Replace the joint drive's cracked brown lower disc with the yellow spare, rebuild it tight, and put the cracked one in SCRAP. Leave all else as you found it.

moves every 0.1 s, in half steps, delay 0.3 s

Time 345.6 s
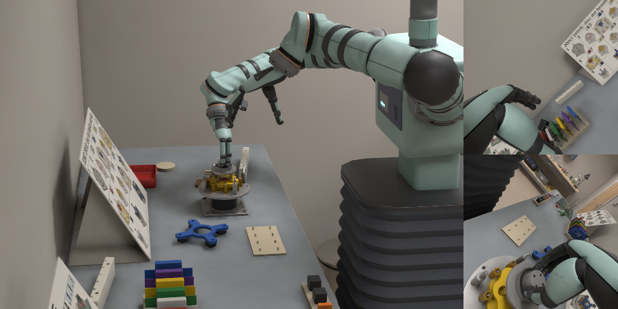C520 R498679739500600500509500400023t513522604i518557605m504558605e550619804 L515612617500600500599500512081t513510603i518411604m503410605e587576563

R502518500
R502512500
R502506500
R504502500
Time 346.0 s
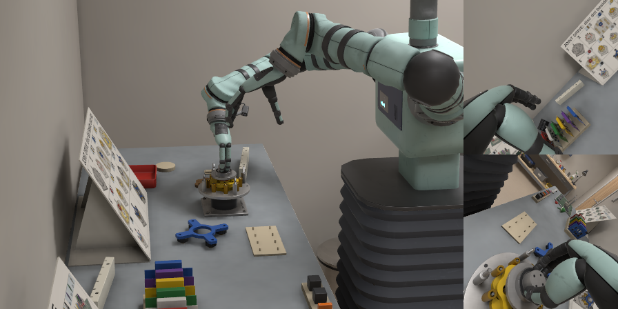C520 R498683739500600500508500400023t513522604i518557605m504558605e550621803 L515612617500600500599500512081t513510603i518411604m503410605e587576563

hold
hold
hold
Rt501506499i500496499m500497499
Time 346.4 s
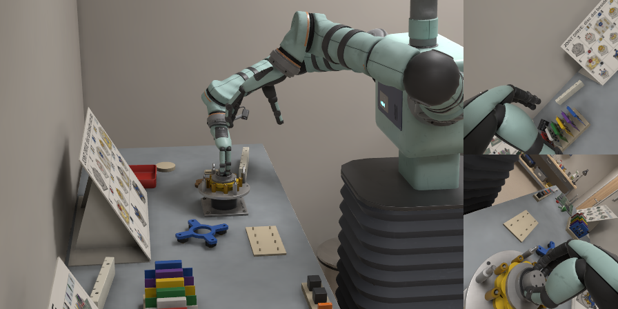C520 R498685739500600500508500400023t513522604i518557605m504558605e551622803 L515612617500600500599500512081t513510603i518411604m503410605e587576563

Rt500501500i500500501m500499500
Rt500499500i500501500m500501500
Rt500499500i500502500m500502500
Rt500498500i500502500m500503500
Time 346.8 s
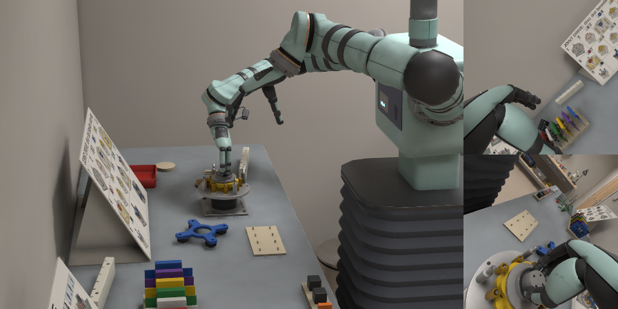C520 R498685739500600500508500400024t513521605i518557606m504558605e551622803 L515612617500600500599500512081t513510603i518411604m503410605e587576563

Rt500498500i500503500m500503500
Rt500491500i500508500m500508500
Rt500492500i500508500
hold
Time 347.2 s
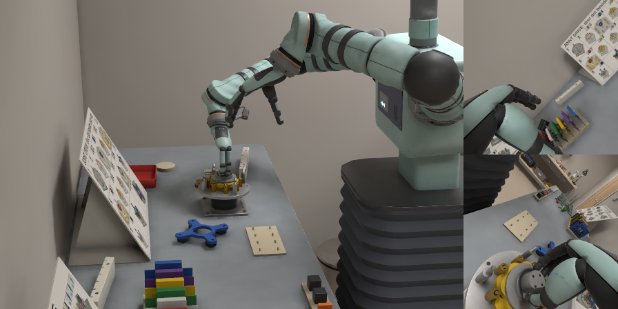C520 R498684739500600500508500400030t513518605i518560606m504561606e551622803 L515612617500600500599500512081t513510603i518411604m503410605e587576563

Rt500498500
hold
hold
hold
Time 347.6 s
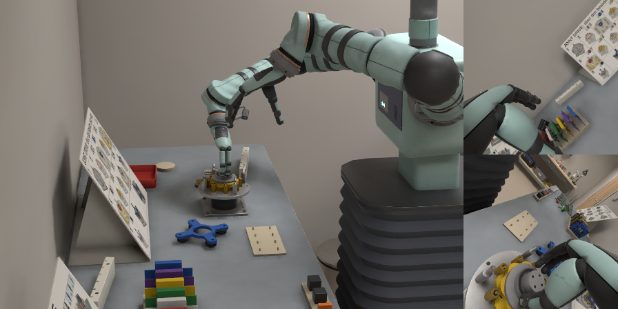C520 R498684739500600500508500400044t513511605i518567606m504568606e551622803 L515612617500600500599500512081t513510603i518411604m503410605e587576563

hold
R502494500
R502486500
R502476500
R502468498
R502468498
R500474500
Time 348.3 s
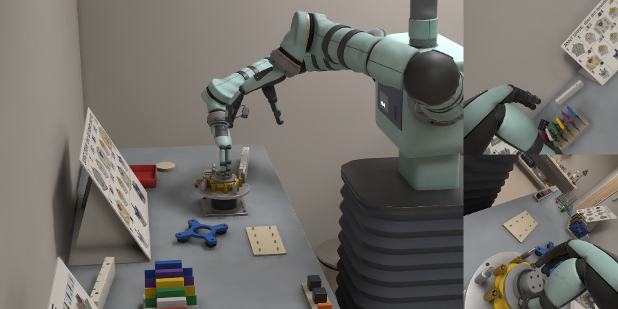C520 R498681739500600500508500400044t513511605i518567606m504568606e551621804 L515612617500600500599500512081t513510603i518411604m503410605e587576563

R502484500
hold
R502496500
hold
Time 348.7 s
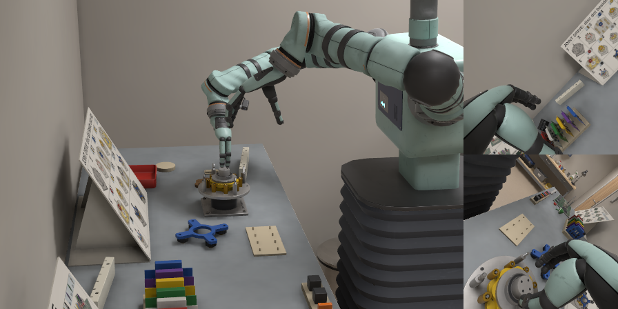C520 R498677739500600500508500400044t513511605i518567606m504568606e551618804 L515612617500600500599500512081t513510603i518411604m503410605e587576563

hold
R500498488500504500500t500495500i500505500m500505500
R495498472500506500500t500490500i500511500m500511500
R489496452500510502500t500485500i500515500m500515500
R484496434500516502500
R482498418500520500500
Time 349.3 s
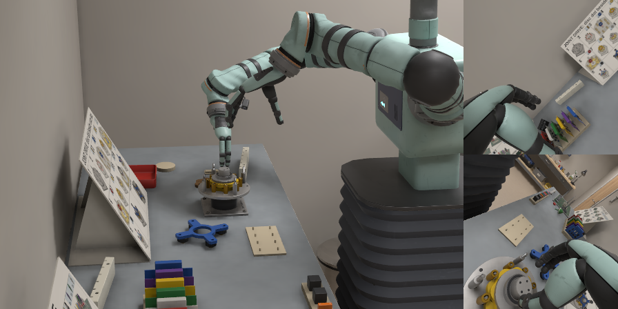C520 R498677737500600500506500400049t513508605i518570606m504570606e549619803 L515612617500600500599500512081t513510603i518411604m503410605e587576563

R478500409500522500500
R478512407500524502500
R480528408500524502500
R480544416498520502500e466528435
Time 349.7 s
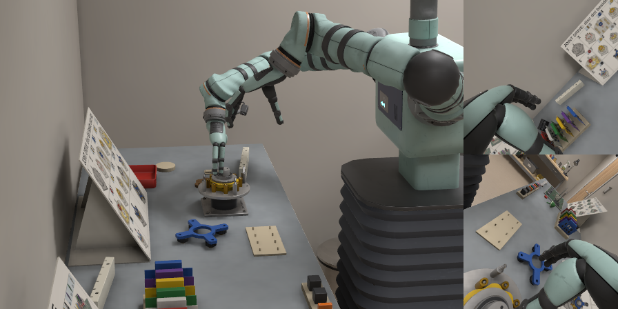C520 R493677722500600500493500400076t513495605i518584606m504583606e541621794 L515612617500600500599500512081t513510603i518411604m503410605e587576563

R482556426498518502500
R487554438500516502500
R491546450500512502500
R493534464500510502500
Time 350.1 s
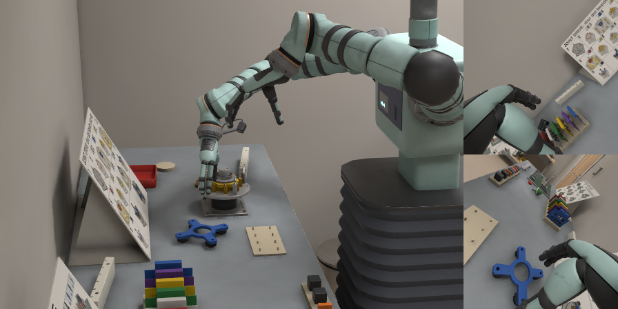C520 R488685703501600500477500403076t513495605i518584606m504583606e534627780 L515612617500600500599500512081t513510603i518411604m503410605e587576563

R496520480
R500508492
hold
hold
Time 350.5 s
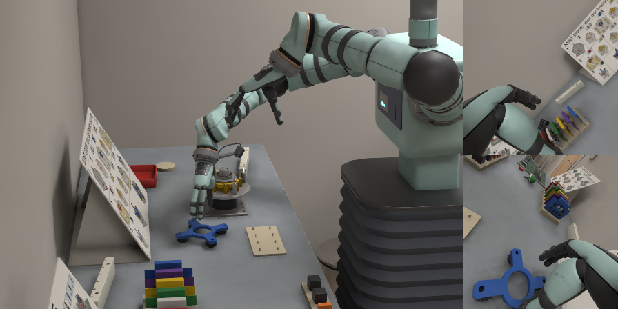C520 R485695692501600501469501405076t513495605i518584606m504583606e532632772 L515612617500600500599500512081t513510603i518411604m503410605e587576563

hold
hold
hold
R500498502
hold
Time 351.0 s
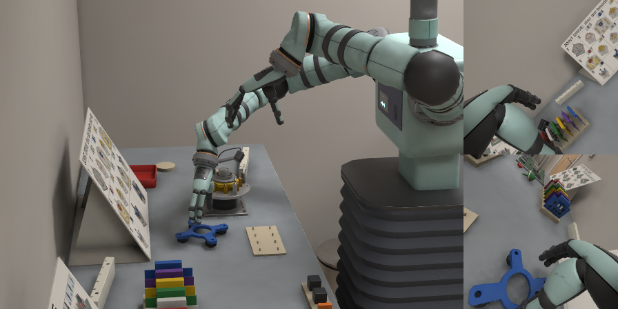C520 R485696692500600501469501405076t513495605i518584606m504583606e532633772 L515612617500600500599500512081t513510603i518411604m503410605e587576563

R502498502
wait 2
R502506500
R502516500
R502526502498502500500
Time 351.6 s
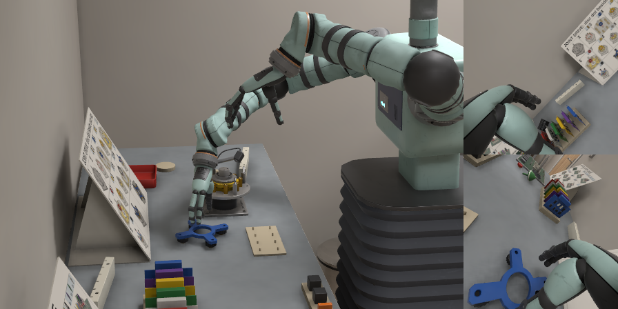C520 R485696692500600501469501405076t513495605i518584606m504583606e532633772 L515612617500600500599500512081t513510603i518411604m503410605e587576563

R502532502496502502500
R504530500
R502522500
R502516502
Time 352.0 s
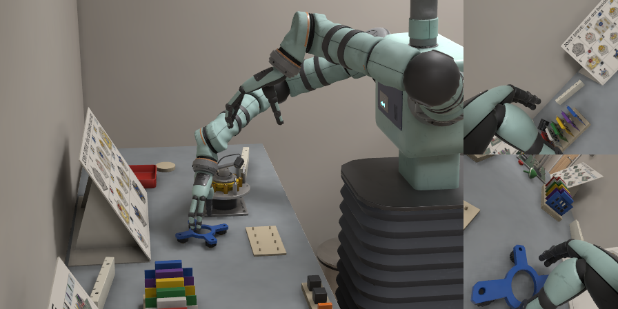C520 R485702692500600499468499405076t513495605i518584606m504583606e533637770 L515612617500600500599500512081t513510603i518411604m503410605e587576563

R502512502
R502504500
hold
hold
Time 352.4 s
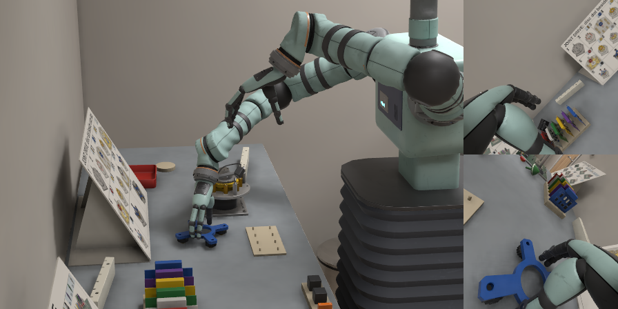C520 R485707692499600499468499405076t513495605i518584606m504583606e534639769 L515612617500600500599500512081t513510603i518411604m503410605e587576563

Rt500502500i500498500m500498500
Rt500504500i500496500m500496500
Rm500496500
Rt500503500i500497500m500496500
Rt500503500i500497500m500496500
Rt500503500i500497500m500496500
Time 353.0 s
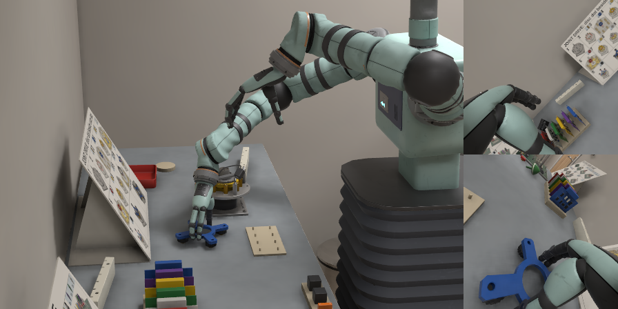C520 R485707692499600499468499405070t513498605i518580606m504581606e534640769 L515612617500600500599500512081t513510603i518411604m503410605e587576563

Rt499503500i500497500m500495500
Rt499498500i500497500m500501500
Rt500502500i499500500m500500499
Rt500508500i499498500m500498499
Rt500513500i500494500m500496499
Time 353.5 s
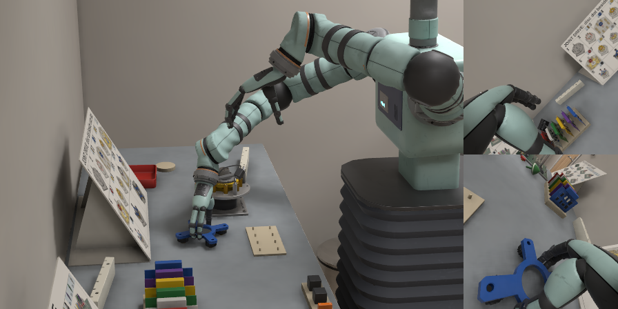C520 R485707692499600499468499405064t513500605i518576606m504577606e534640769 L515612617500600500599500512081t513510603i518411604m503410605e587576563

Ri500492500m500495500
Rt500512500i500491500m500493500
hold
Rm500494500
hold
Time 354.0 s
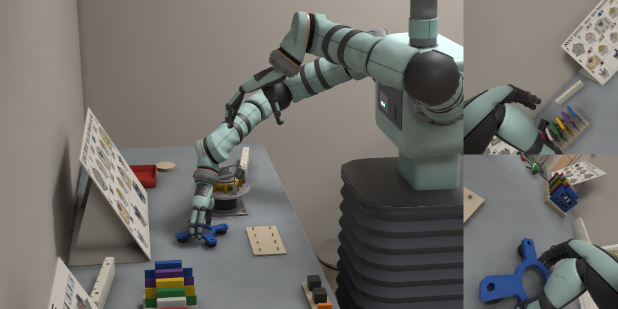C520 R485707692499600499468499405061t513502605i518575605m503576605e534640769 L515612617500600500599500512081t513510603i518411604m503410605e587576563

hold
R502492502
R502482502
R502468500
R504456500
R504458502
R502466502
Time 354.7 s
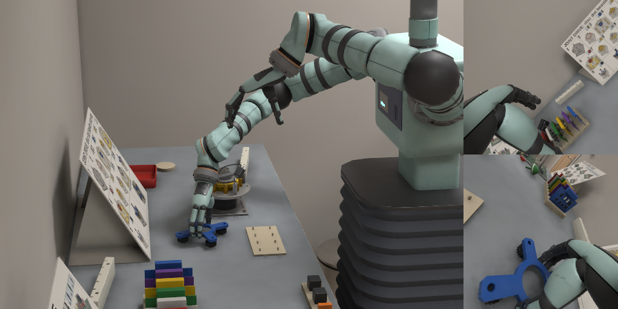C520 R485705692499600499468499405061t513502605i518575605m503576605e534638770 L515612617500600500599500512081t513510603i518411604m503410605e587576563

R502480500
R502490500
hold
R502496502
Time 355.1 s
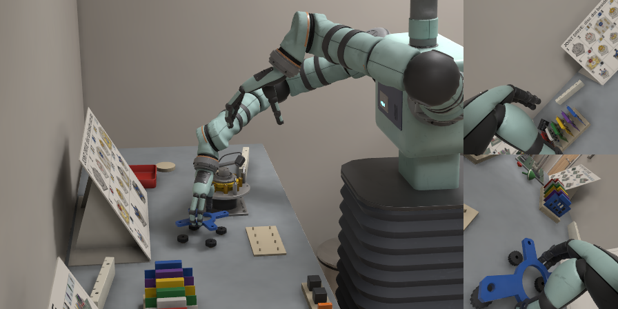C520 R485697692499600499468499405061t513502605i518575605m503576605e533634772 L515612617500600500599500512081t513510603i518411604m503410605e587576563

hold
R504486506
R506474514
R507460522500498500500
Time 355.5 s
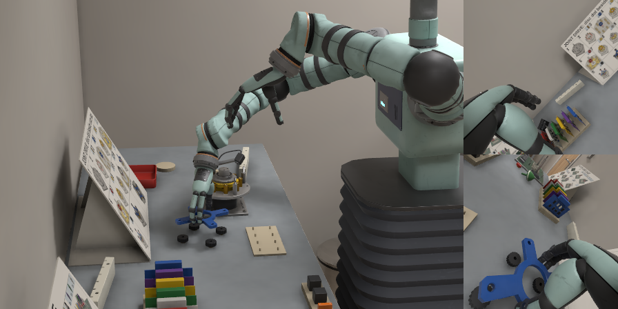C520 R485697692499600499468499405061t513502605i518575605m503576605e533634772 L515612617500600500599500512081t513510603i518411604m503410605e587576563

R509444532
R513432542
R517430554500498498500
R520448570
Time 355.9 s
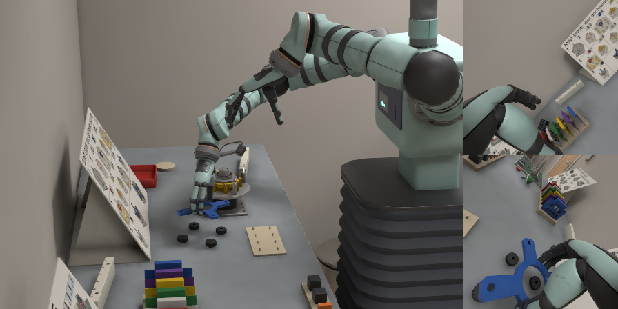C520 R486689696499600499469499405061t513502605i518575605m503576605e533629778 L515612617500600500599500512081t513510603i518411604m503410605e587576563

R522470585500496500500
R524486591
R526496593500496498500e548476563
R526498593
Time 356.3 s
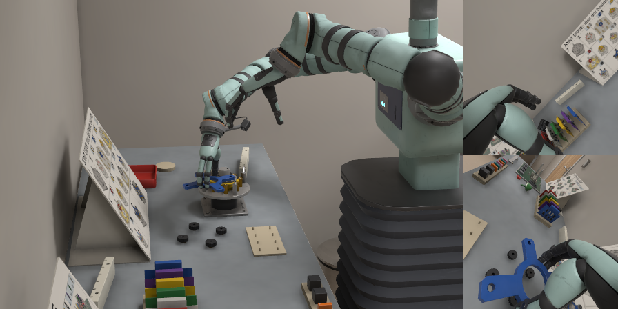C520 R490678711499600499470499404061t513502605i518575605m503576605e539621792 L515612617500600500599500512081t513510603i518411604m503410605e587576563

R524498589500498498500
R522500577500498498500
R517502562500498500500
R511508534
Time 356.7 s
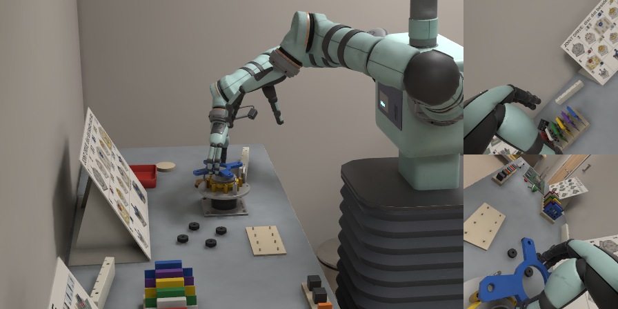C520 R496678733499600498472498404061t513502605i518575605m503576605e550617805 L515612617500600500599500512081t513510603i518411604m503410605e587576563

R504514512
R502510502
hold
R502498498
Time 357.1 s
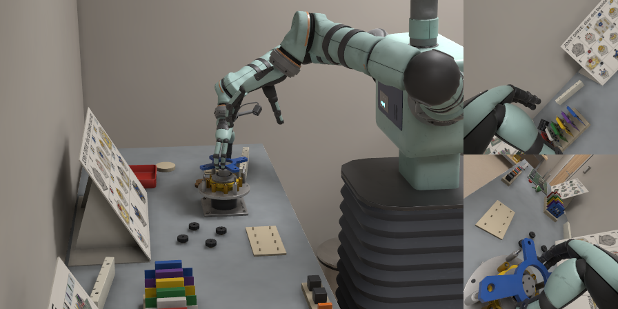C520 R498680739499600498473498404061t513502605i518575605m503576605e555616808 L515612617500600500599500512081t513510603i518411604m503410605e587576563

hold
hold
R502502500t499513500m501495499
R502508498
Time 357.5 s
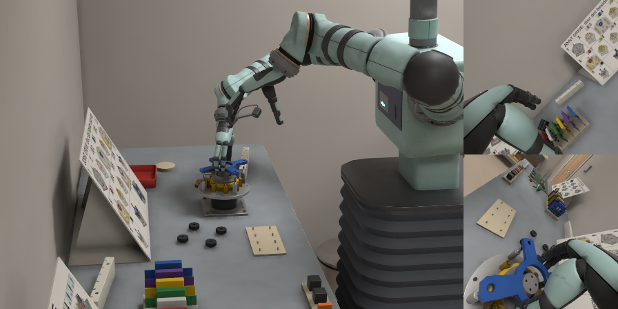C520 R498681739499600498473498404061t513502605i518575605m503576605e555617808 L515612617500600500599500512081t513510603i518411604m503410605e587576563

R502512498
R502516500
R504516500
R502514500
R502510500
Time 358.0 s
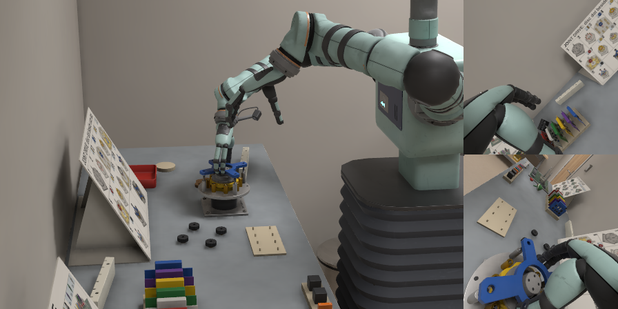C520 R498684739499600498473498404061t512502605i518575605m504576605e555619808 L515612617500600500599500512081t513510603i518411604m503410605e587576563

R502506500
R502502500
hold
hold
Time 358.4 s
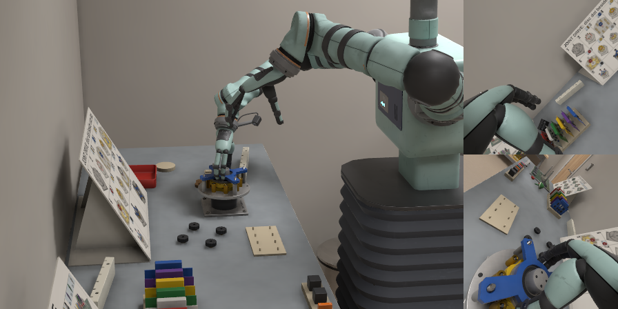C520 R498687739499600498473498404061t512502605i518575605m504576605e555621807 L515612617500600500599500512081t513510603i518411604m503410605e587576563

hold
hold
R502498498
Rt501513500i499492500
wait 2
Rt501507500i500496500m500497500
Rt500501500i501500500m500500501
Rt500499500i500501500m500501500
Rt500499500i500502500m500502500
Rt500498500i500502500m500503499
Rt500498500i500503500m500503500
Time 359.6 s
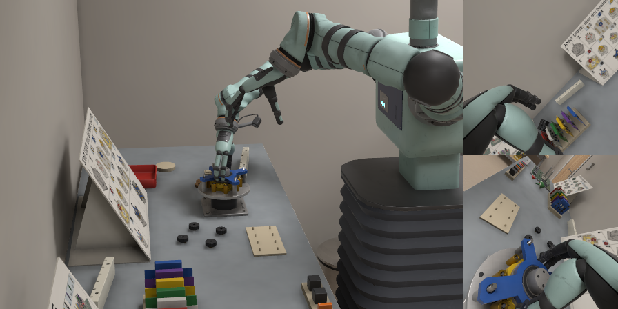C520 R498688739499600498473498404065t512499604i518576605m504577605e555621807 L515612617500600500599500512081t513510603i518411604m503410605e587576563

Rt500495500i500507500m500506500
Rt500497500
hold
Rt501500500
hold
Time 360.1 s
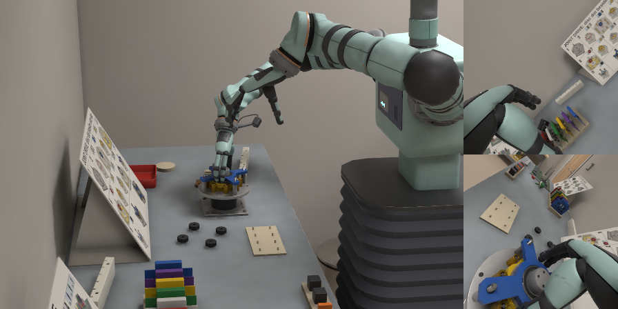C520 R498688739499600498473498404075t512495604i518583605m504583605e555621807 L515612617500600500599500512081t513510603i518411604m503410605e587576563

R502496500
R502492500
R502484500
R502474500502500500500
R502466500
R502468498502500500500
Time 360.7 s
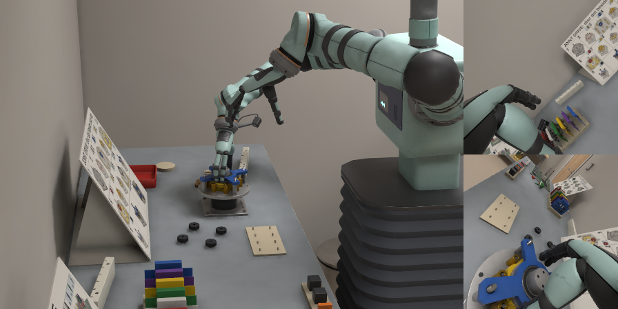C520 R498687739499600498473498404076t513495604i518584605m504584605e555620807 L515612617500600500599500512081t513510603i518411604m503410605e587576563

R502476498
R502484500
hold
R502496500
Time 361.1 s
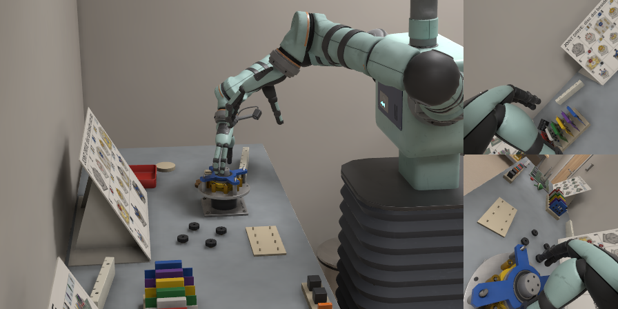C520 R498681739499600500473500404076t513495604i518584605m504584605e555616808 L515612617500600500599500512081t513510603i518411604m503410605e587576563

R502496500
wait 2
R500490492500502500500t500504500i499497500m500496500
R494484482500506500500t500510500i499491500m500491500
R485488462500512500500t500513500i500488500m500487500
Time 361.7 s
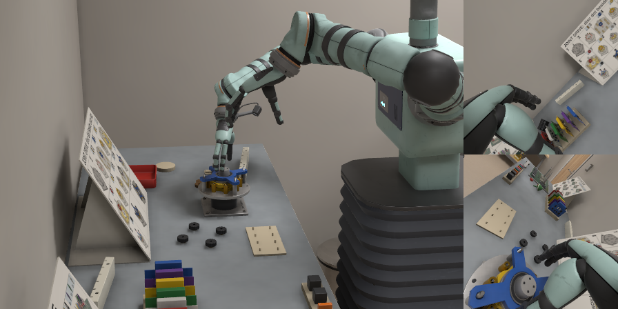C520 R498680739499600500473500404076t513495604i518584605m504584605e555616808 L515612617500600500599500512081t513510603i518411604m503410605e587576563

R477494443500520500500t500513500i500489500m500487500
R468496425500528500500t500506500i500489500m500490500
R462498413500532500500t500506500i500495500m500495500
R460506409500532502500i500496500m500497500
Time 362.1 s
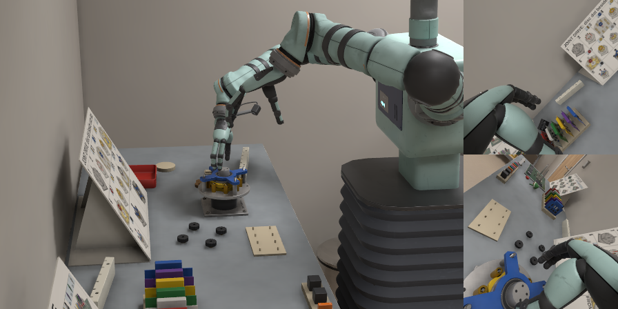C520 R495678733500600500467500406055t513506604i518573605m504573605e550616804 L515612617500600500599500512081t513510603i518411604m503410605e587576563

R462516411500532502500t501514499i500492499m500496500
R464532417500530502500t500501500i500498500m500499500
R466544421500528502500t500511499i500492499m500496500
R468550423500528502500t499495500i500503500m500501500
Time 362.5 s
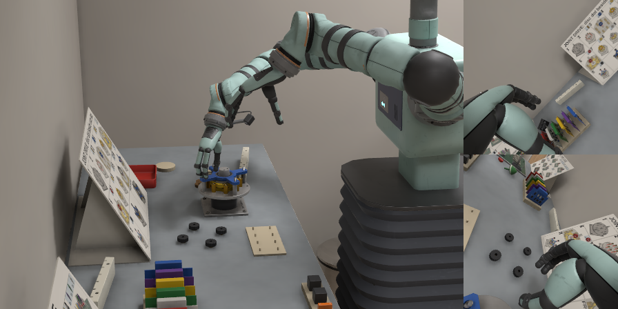C520 R486679714501600500446501416040t513513604i518566605m504565605e538621791 L515612617500600500599500512081t513510603i518411604m503410605e587576563

R470550429500528502500
R472546437500524504500
R479538448500518504500
R485526464500514502500
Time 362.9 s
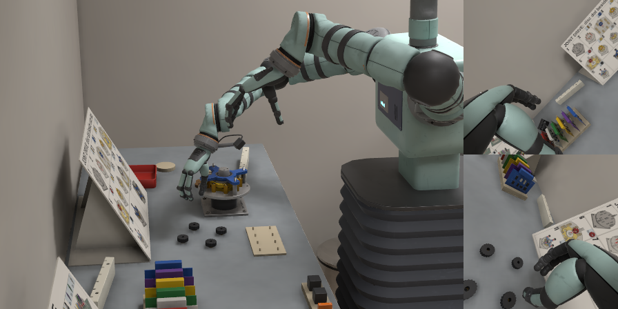C520 R478690697501600501429501430031t513518604i518561605m504563605e531631773 L515612617500600500599500512081t513510603i518411604m503410605e587576563

R491514478500510502500
R498506490
hold
hold
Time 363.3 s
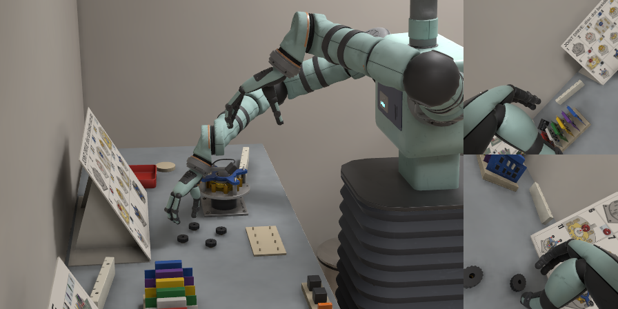C520 R474698686501600501420501439038t512514604i518565605m504565605e530636761 L515612617500600500599500512081t513510603i518411604m503410605e587576563

hold
hold
R502496502
R500496504
hold
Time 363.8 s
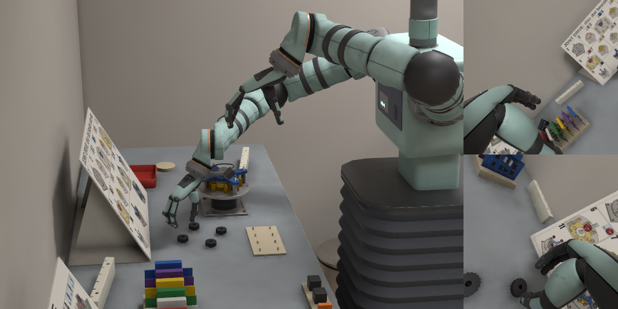C520 R473698686500600501420500440038t512514604i518565605m504565605e530637761 L515612617500600500599500512081t513510603i518411604m503410605e587576563

hold
hold
R502506502
R502516500
R502526500
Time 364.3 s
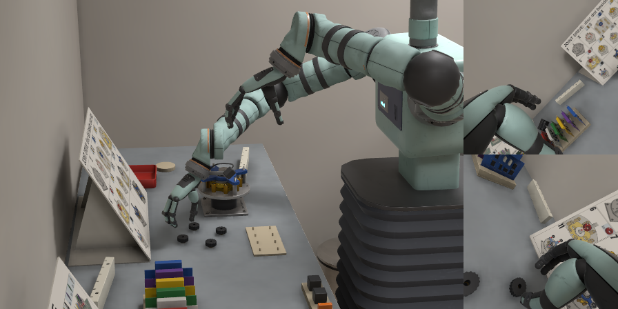C520 R473698686500600501420500440038t512514604i518565605m504565605e530636761 L515612617500600500599500512081t513510603i518411604m503410605e587576563

R502532502
R502530502
R502522502
R502518502
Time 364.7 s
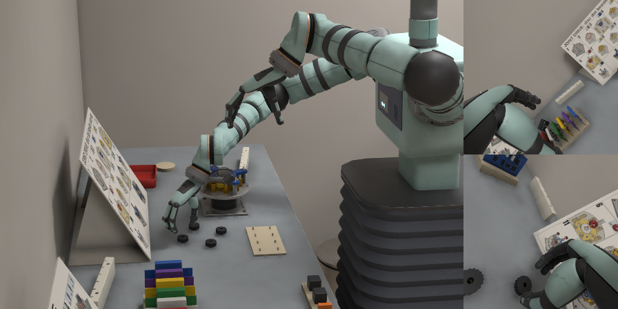C520 R473704686500600501420501440038t512514604i518565605m504565605e531639759 L515612617500600500599500512081t513510603i518411604m503410605e587576563

R502514502
R502506502
hold
hold
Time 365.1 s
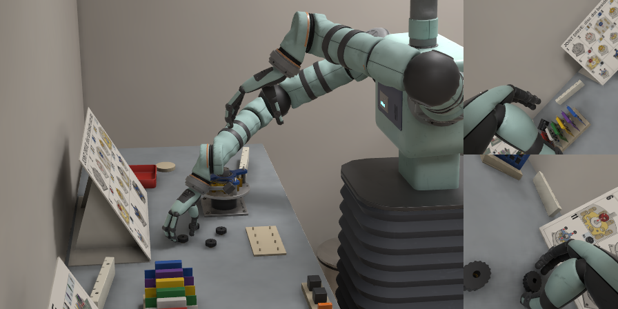C520 R473709686500600501420500440038t512514604i518565605m504565605e532642757 L515612617500600500599500512081t513510603i518411604m503410605e587576563

Rt500503500i500498500m500498500
Rt500505500i500496500m500496500
Ri500496500m500496500
Rt500504500i500496500m500496500
Rt500503500i500496500m500496500
Rt500503500i500496500m500496500
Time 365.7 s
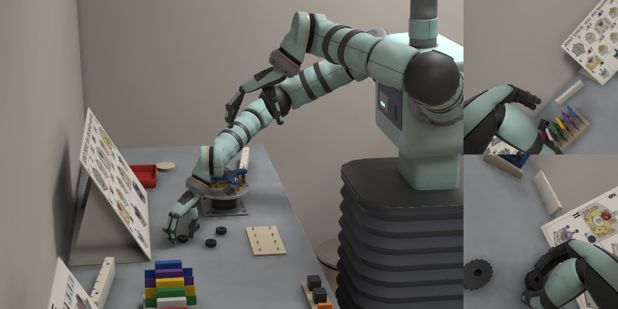C520 R473709686500600501420500440031t512518604i518561605m504561605e532642757 L515612617500600500599500512081t513510603i518411604m503410605e587576563

Rt500503500i500496500m500496500
Rt500503500i500496500m500496500
Rt500499500i500501500m500496500
Rt500503500i500499500m499500500
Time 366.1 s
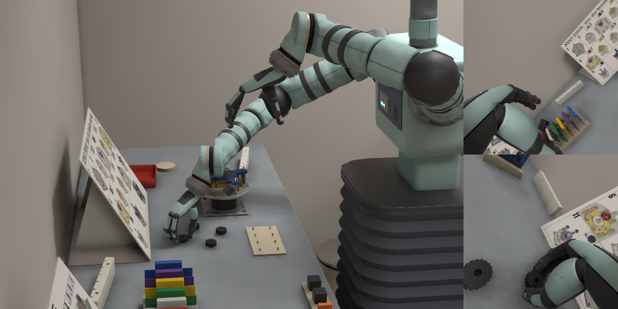C520 R473709686500600501420500440024t513520604i518557605m504556605e532642757 L515612617500600500599500512081t513510603i518411604m503410605e587576563

Rt501508498i500496499m500500499
Rt501509498
Rt500506499
R502496502i500495499m500497499
R502490502t500506499
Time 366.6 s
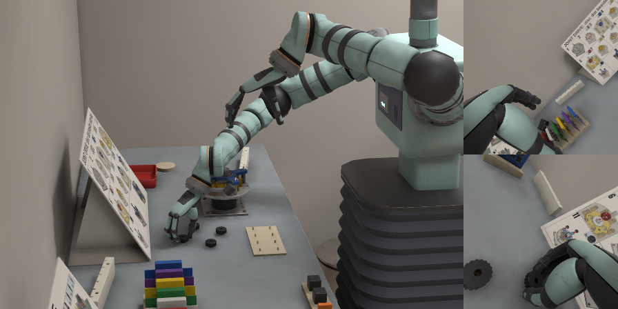C520 R473709686500600501420500440022t513521604i518557605m503556605e532642757 L515612617500600500599500512081t513510603i518411604m503410605e587576563

R502482502t501507499i500494499
R502468500t501508499m500497500
R502458500t501509498e490476510
R502458502
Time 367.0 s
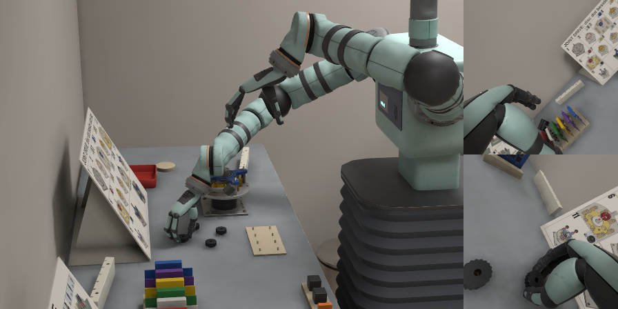C520 R473708686500600501420500440022t512521604i518556605m503556605e532641758 L515612617500600500599500512081t513510603i518411604m503410605e587576563

R502466502i499494498m500497499
R502480502
Rt501509498m501496499
hold
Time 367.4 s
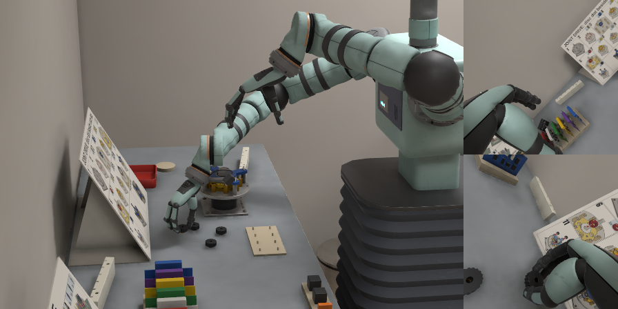C520 R473700686500600501420500440021t513522604i518556605m503556605e530637760 L515612617500600500599500512081t513510603i518411604m503410605e587576563

hold
R508492510498488500500t501510497i500493498
R514484520498474500500m500496498
R521474534500456500500t501511497
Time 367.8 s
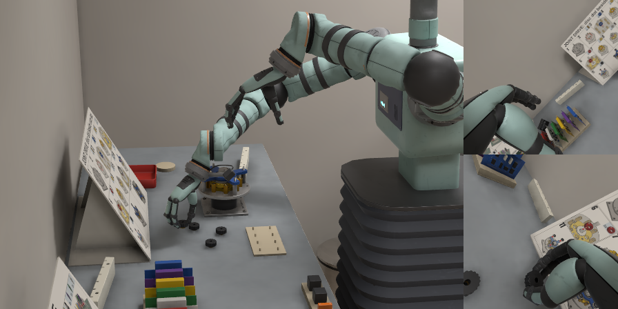C520 R473699686500600501420500440021t513522604i518556605m504555605e530637760 L515612617500600500599500512081t513510603i518411604m503410605e587576563

R527466545502438500500
R533460555502422498500
R537456561500414498500
R539452561498410498500
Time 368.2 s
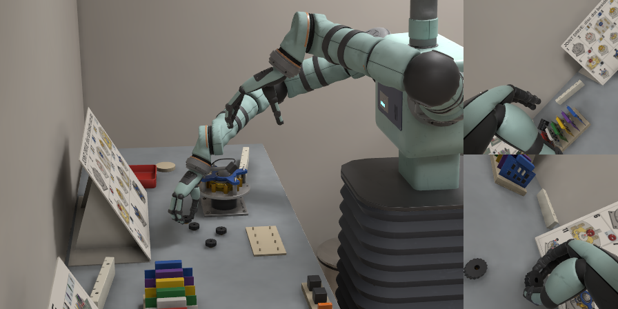C520 R476696691499600501438500422021t513522604i518555605m504555605e530631770 L515612617500600500599500512081t513510603i518411604m503410605e587576563

R540452563498408498500
R540452563500406496500
R541456561500408496500
R539464561500408498500
